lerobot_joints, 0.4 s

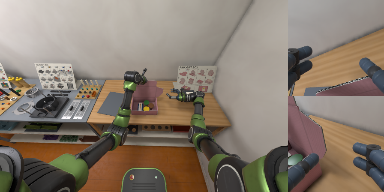R joints 22 34 58 78 -107 9, 731 -241 180, 70 66 -27, 69 -73 0, 49, tips 0 -34 145, 12 33 147, -12 33 146. L joints -16 34 97 16 -84 64, 779 35 330, 90 10 -42, -15 -84 -53, 69, tips 0 44 145, 12 -42 147, -12 -42 146. Torso joints 637. Base. Head 0 48. Camera 115 -1 821, 67 0 -75, 0 -100 0
{"right_j1.pos": 22.1, "right_j2.pos": 33.7, "right_j3.pos": 58.3, "right_j4.pos": 78.1, "right_j5.pos": -106.6, "right_j6.pos": 8.6, "right_grip.pos": 39, "right_thumb_x.pos": 0.0, "right_thumb_y.pos": -33.7, "right_thumb_z.pos": 145.2, "right_index_x.pos": 11.5, "right_index_y.pos": 32.6, "right_index_z.pos": 146.7, "right_middle_x.pos": -11.5, "right_middle_y.pos": 32.9, "right_middle_z.pos": 146.1, "left_j1.pos": -16.4, "left_j2.pos": 34.1, "left_j3.pos": 96.6, "left_j4.pos": 15.9, "left_j5.pos": -84.4, "left_j6.pos": 63.7, "left_grip.pos": 55, "left_thumb_x.pos": 0.0, "left_thumb_y.pos": 43.7, "left_thumb_z.pos": 145.4, "left_index_x.pos": 11.5, "left_index_y.pos": -42.5, "left_index_z.pos": 146.6, "left_middle_x.pos": -11.5, "left_middle_y.pos": -42.5, "left_middle_z.pos": 146.3, "t1.pos": 637.4, "forward.pos": 0.0, "left.pos": 0.0, "turn_left.pos": 0.0, "pan.pos": 0.0, "tilt.pos": 48.0}

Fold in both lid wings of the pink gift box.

{"right_j1.pos": 22.0, "right_j2.pos": 33.7, "right_j3.pos": 58.2, "right_j4.pos": 78.0, "right_j5.pos": -106.5, "right_j6.pos": 8.6, "right_grip.pos": 39, "right_thumb_x.pos": 0.0, "right_thumb_y.pos": -33.4, "right_thumb_z.pos": 145.3, "right_index_x.pos": 11.5, "right_index_y.pos": 32.3, "right_index_z.pos": 146.7, "right_middle_x.pos": -11.5, "right_middle_y.pos": 33.1, "right_middle_z.pos": 146.1, "left_j1.pos": -17.1, "left_j2.pos": 27.6, "left_j3.pos": 105.7, "left_j4.pos": 16.2, "left_j5.pos": -84.9, "left_j6.pos": 62.9, "left_grip.pos": 55, "left_thumb_x.pos": 0.0, "left_thumb_y.pos": 44.1, "left_thumb_z.pos": 145.4, "left_index_x.pos": 11.5, "left_index_y.pos": -42.7, "left_index_z.pos": 146.5, "left_middle_x.pos": -11.5, "left_middle_y.pos": -43.3, "left_middle_z.pos": 146.1, "t1.pos": 637.3, "forward.pos": 0.0, "left.pos": 0.0, "turn_left.pos": 0.0, "pan.pos": 0.2, "tilt.pos": 48.0}
